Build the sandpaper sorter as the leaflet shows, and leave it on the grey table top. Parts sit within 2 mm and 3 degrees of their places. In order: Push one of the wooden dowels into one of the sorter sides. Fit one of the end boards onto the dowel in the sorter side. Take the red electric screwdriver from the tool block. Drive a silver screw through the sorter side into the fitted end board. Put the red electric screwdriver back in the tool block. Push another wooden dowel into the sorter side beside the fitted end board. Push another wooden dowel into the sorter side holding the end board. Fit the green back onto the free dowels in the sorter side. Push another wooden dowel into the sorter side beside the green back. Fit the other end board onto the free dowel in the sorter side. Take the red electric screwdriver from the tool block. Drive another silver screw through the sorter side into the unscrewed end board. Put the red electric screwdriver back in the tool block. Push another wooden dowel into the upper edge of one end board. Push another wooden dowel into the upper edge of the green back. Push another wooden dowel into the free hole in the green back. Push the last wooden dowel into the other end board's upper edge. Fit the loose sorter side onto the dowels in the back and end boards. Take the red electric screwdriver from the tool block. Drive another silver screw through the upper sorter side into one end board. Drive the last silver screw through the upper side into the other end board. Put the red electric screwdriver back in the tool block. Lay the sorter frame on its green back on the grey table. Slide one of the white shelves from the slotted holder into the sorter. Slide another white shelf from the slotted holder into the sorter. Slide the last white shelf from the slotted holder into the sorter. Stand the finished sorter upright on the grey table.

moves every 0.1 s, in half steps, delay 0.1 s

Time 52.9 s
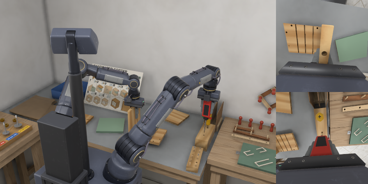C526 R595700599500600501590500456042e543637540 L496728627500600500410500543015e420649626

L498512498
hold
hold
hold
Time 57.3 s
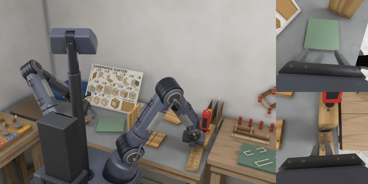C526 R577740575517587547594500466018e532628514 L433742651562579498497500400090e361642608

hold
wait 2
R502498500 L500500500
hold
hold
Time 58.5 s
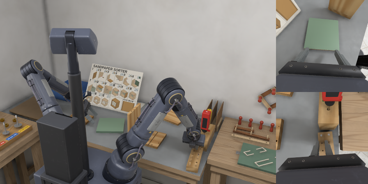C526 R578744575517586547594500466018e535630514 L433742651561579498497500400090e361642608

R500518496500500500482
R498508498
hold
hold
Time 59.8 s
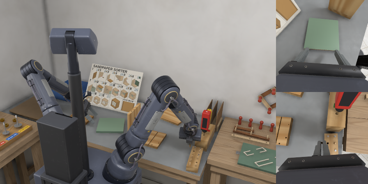C526 R567735579510588546598499481006e526625513 L433742651561579498497500400090e361642608

R380488546488438501500
R380492546492434503500
R377494545496430504500
R377496543498430504500
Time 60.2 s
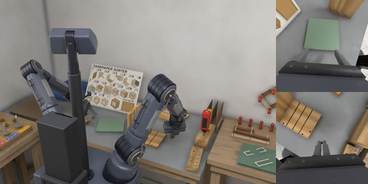C526 R541733589490592539596499528006e526625515 L433743651561579498497500400090e361642608

R381498544501432506500
R380502546505432508500
R381504544509438509500
R383508544509444509500
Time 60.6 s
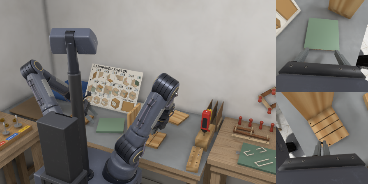C526 R512733600466590528566502575006e532628526 L433742651561579498497500400090e361642608

R397520539509454509500
R416532531509464507500
R455538516506482503500
R484534503502494502500
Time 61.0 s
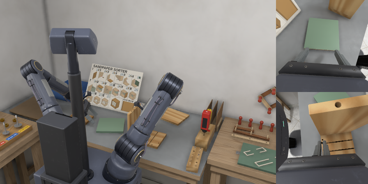C526 R495738607456587522544500590006e538634541 L433743651561579498497500400090e361642608

R498520498
hold
hold
hold
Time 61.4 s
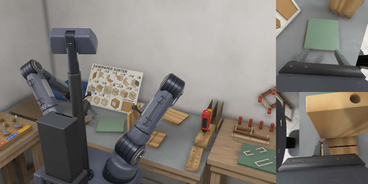C526 R494742607455587521543500590006e539635543 L433742651561579498497500400090e361642608

hold
R502510500
R504522502
R502526502
R500522500
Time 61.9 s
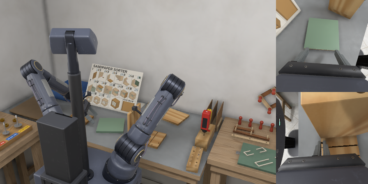C526 R494746608455587521543500590006e540638545 L433743651561579498497500400090e361642608

R500512498
hold
hold
R502512498
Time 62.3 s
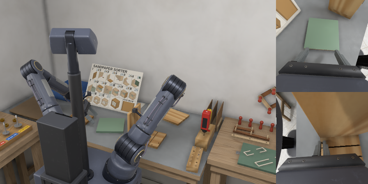C526 R494747608455587522543500590006e541638546 L433742651561579498497500400090e361642608

R502520498
R502518496
hold
R502506498
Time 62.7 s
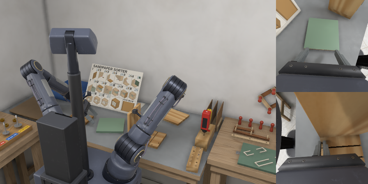C526 R494749608454586522543500590006e542640547 L433743651561579498497500400090e361642608

R502500498500500498512
hold
hold
hold
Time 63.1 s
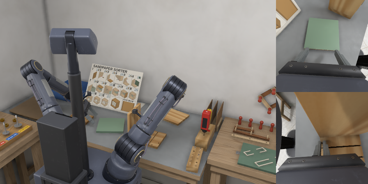C526 R494749608454586522543500590007e542639547 L433743651561579498497500400090e361642608

hold
hold
R500492496
R505470494
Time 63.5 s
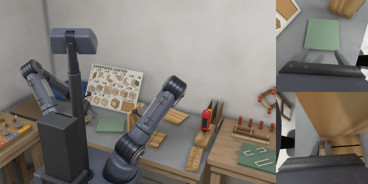C526 R495748608455586522543500590018e541639547 L433742651561579498497500400090e361642608

R519448486498500498500
R553446465495502492500
R590456444493500487500
R612470430490500481500
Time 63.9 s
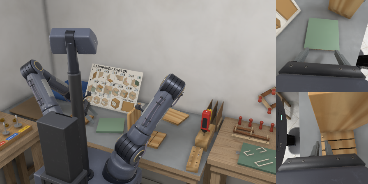C526 R506738601460589520544500590018e537632533 L433742651562579498497500400090e361642608

R618480428490500479500
R618486428488500477500
R620488426488500477500
R624492425488498475500
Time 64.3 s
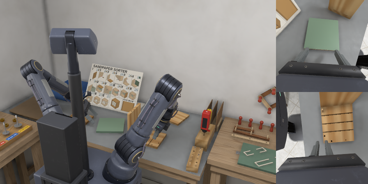C526 R531734586475596513544500590018e531627520 L433742651561579498497500400090e361642608

R624494423488498475500
R622496425488500477500
R620500426488500477500
R616512428490500479500
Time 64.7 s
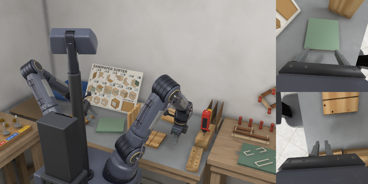C526 R557733570492600504544500590018e529626516 L433742651561579498497500400090e361642608

R603522437492500483500
R569536458495500490500
R530544479497500494500
R507530493
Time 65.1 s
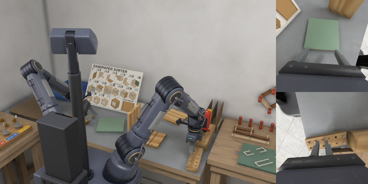C526 R572741561500600500544500590018e534629518 L433742651561579498497500400090e361642608

hold
hold
hold
R500510500
R500520500
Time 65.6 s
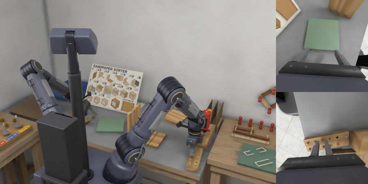C526 R573742561500600500544500590018e535629518 L433742651561579498497500400090e361642608

R500524500
R500522500498498502482
R500514500
R500504498500500500500
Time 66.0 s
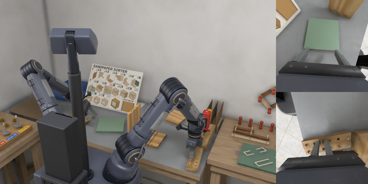C526 R573747561499600499543501590018e538631521 L433742651561579498497500400090e361642608

hold
hold
hold
R500496500
R498474500
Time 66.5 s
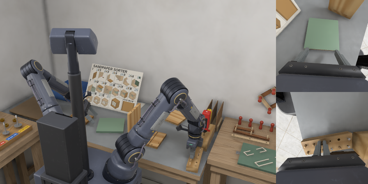C526 R573747561500600500543501590006e538631520 L433742651561579498497500400090e361642608

R494452503
R471444517
R443450537
R414462555
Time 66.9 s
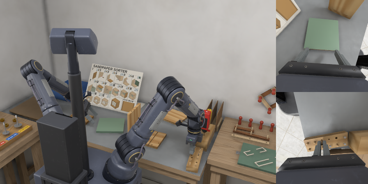C526 R567736565500600500543500590006e531627517 L433742651561579498497500400090e361642608

R401478563
R395488567
R394492569
R394498569
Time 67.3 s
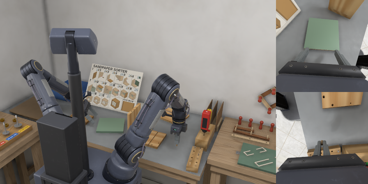C526 R545733580500600500543500590006e529626520 L433742651561579498497500400090e361642608

R395506565
R401520563
R414532555
R447540533
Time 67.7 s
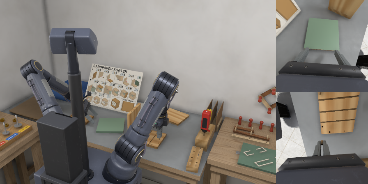C526 R526736592500600499543501590006e531628534 L433742651561579498497500400090e361642608

R479540512
R496528500
hold
hold
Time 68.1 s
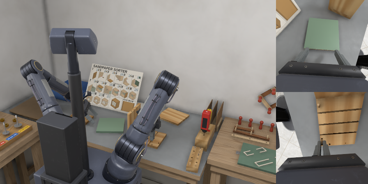C526 R521743595500600500543500590006e532630540 L433742651561579498497500400090e361642608

hold
hold
R500510498
R500522498
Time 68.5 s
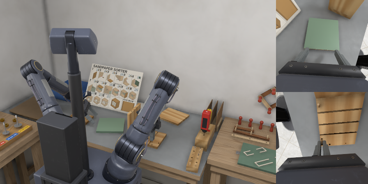C526 R521745595500600500543501590006e532631540 L433742651561579498497500400090e361642608

R500526498502502498500
R502524496
R500512498500500500500
hold
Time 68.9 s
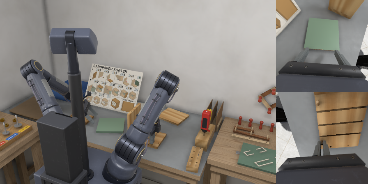C526 R521748595500600500544500590006e533632543 L433742651561579498497500400090e361642608

hold
R502510498
R502518496
R502516496
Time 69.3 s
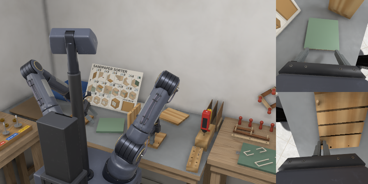C526 R521750595500600500544500590006e533632544 L433742651561579498497500400090e361642608

hold
R502506496
R502500496500500500512
hold
hold
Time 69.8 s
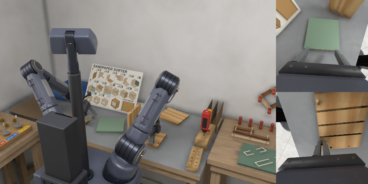C526 R521750595500600500544500590006e533632544 L433743651561579498497500400090e361642608

hold
hold
hold
R500494498
R500472500
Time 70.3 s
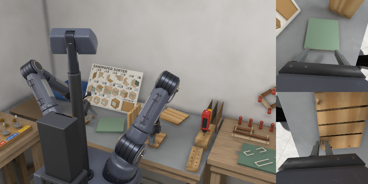C526 R521750595500600500544500590018e533632544 L433742651561579498497500400090e361642608

R496444504500502500500
R487416517500512500500
R478398530500520500482
R468392545500526500500
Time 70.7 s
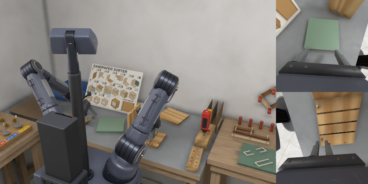C526 R519736597500600500549500587018e529628536 L433742651561579498497500400090e361642608

R461396556500530500500
R455400564500534500500
R453408566500536500500
R448414573500538500500
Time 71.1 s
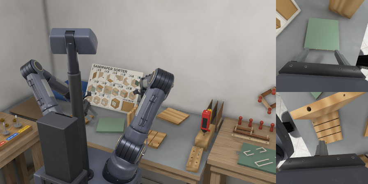C526 R511714610500600500568500574000e525626539 L433742651561579498497500400090e361642608

R445420579500540500500
R439432587500542500500
R437452590500542500500
R434488594500542500500
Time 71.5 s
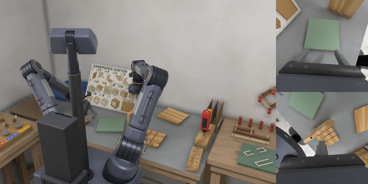C526 R499698627500600500586500551000e517629555 L433742651561579498497500400090e361642608

R437530590502540500500
R452570572502538500500
R464600553502538500500
R479620532502536500500e489540555
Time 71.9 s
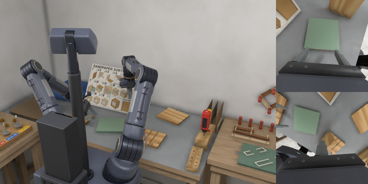C526 R486706645500600499597500523000e509638572 L433743651561579498497500400090e361642608

R488626519502532500500
R495620508502526500500
R498608502502520500500
R500582500500512502500
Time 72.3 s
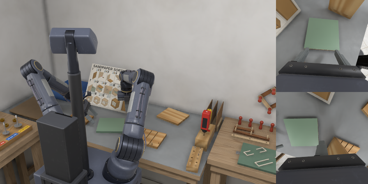C526 R483732649501600500600499501000e507645581 L433743651561579498497500400090e361642608

R502554498
R502526498502502500500
hold
hold
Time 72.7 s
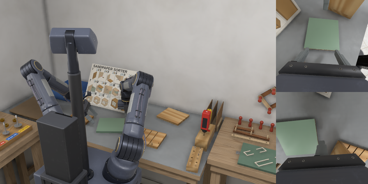C526 R483743649500600500600500497000e507648583 L433743651561579498497500400090e361642608

hold
hold
hold
R502498496
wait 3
R496506498 L502504496
R492516499500498500500 L504512496500498500500
